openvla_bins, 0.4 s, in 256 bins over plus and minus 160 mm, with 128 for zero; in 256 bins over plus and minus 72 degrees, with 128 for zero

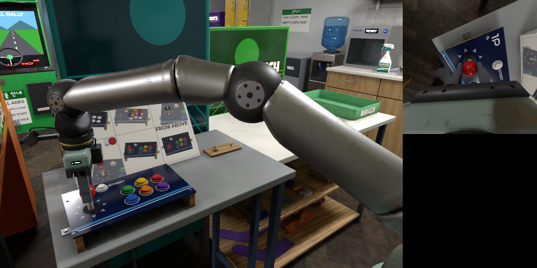R -264 135 619, 0 92 38, -29 -36 89, 33. Base. Camera 456, -1 -92 -38

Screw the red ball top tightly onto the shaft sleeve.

128 128 128 128 128 128 111 128 128 128
